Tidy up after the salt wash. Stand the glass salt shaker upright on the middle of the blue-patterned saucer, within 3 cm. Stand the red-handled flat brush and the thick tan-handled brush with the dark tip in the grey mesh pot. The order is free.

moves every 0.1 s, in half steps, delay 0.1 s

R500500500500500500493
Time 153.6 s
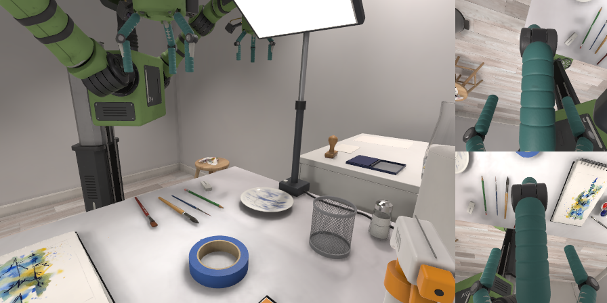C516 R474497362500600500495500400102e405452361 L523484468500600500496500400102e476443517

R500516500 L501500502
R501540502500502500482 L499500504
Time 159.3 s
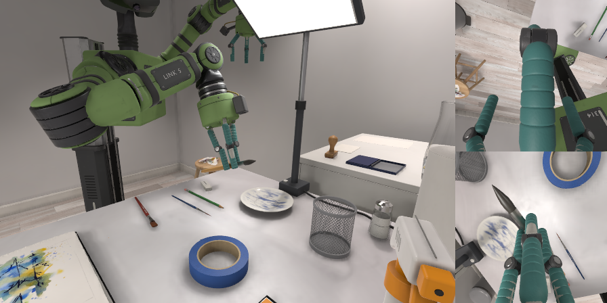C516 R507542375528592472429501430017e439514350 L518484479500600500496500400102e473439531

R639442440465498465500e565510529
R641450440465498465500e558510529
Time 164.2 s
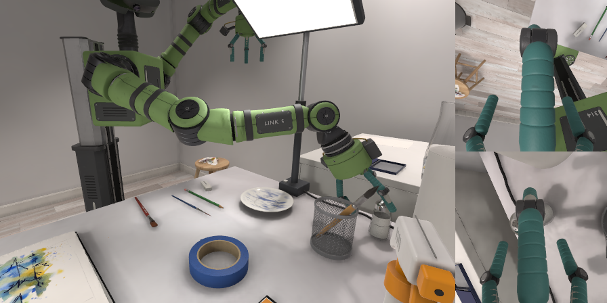C516 R584568371555582483436529429080e484521390 L518484479500600500496500400102e473439531

R511516495499500498460
R506504498500500500460
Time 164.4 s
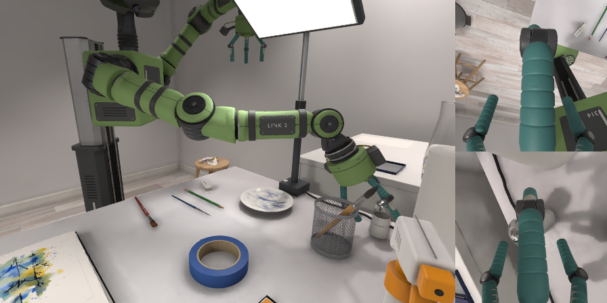C516 R586570371556581483436529429077e485520392 L518484479500600500496500400102e473439531

R502484499500500500460
R502462501500500500460
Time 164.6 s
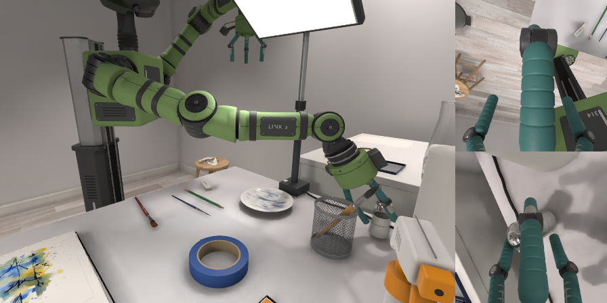C516 R586571370556581483436529429045e486519392 L518484479500600500496500400102e473439531

R502434499500500500490
R500416500500500500490
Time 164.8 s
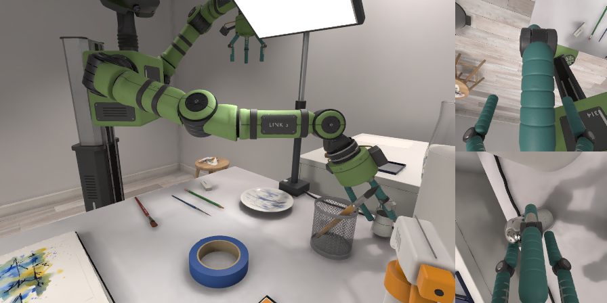C516 R586567370555581483436529429040e486518391 L518484479500600500496500400102e473439531

R499418498500500500490
R498438499
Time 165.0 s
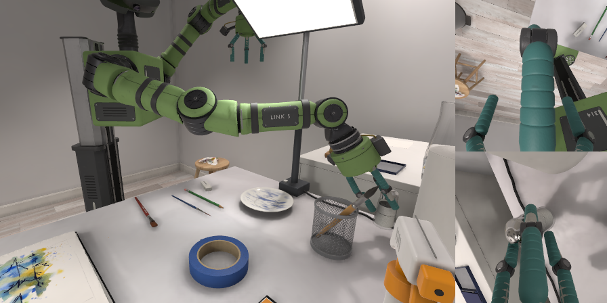C516 R586559370556581483436529429040e485516390 L518484479500600500496500400102e473439531

R500466500
R500486500
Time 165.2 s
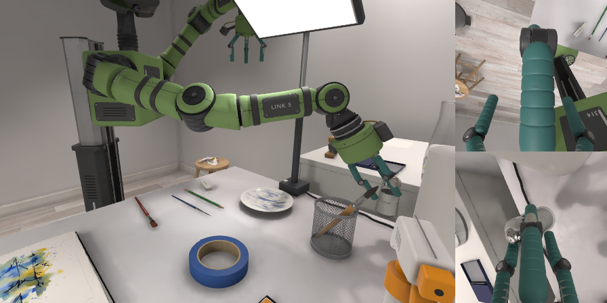C516 R586554370555582483436529429040e486514389 L518484479500600500496500400102e473439531

hold
hold
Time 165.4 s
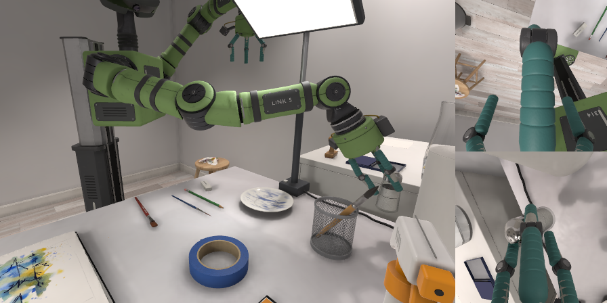C516 R586553370555582483436529429040e486514389 L518484479500600500496500400102e473439531

hold
R482502510500494500500
R463506521500488500500e463542453
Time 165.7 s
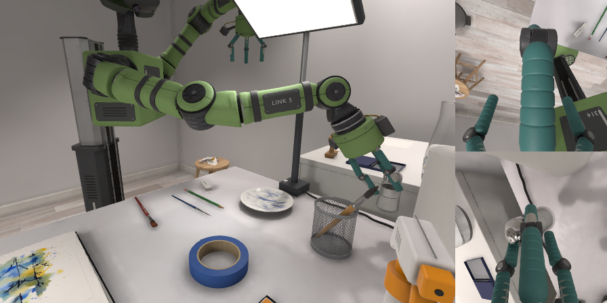C516 R586553370555582483436529429040e486514389 L518484479500600500496500400102e473439531

R434512538501480502500e438560431
R415516550501472504500e426558426
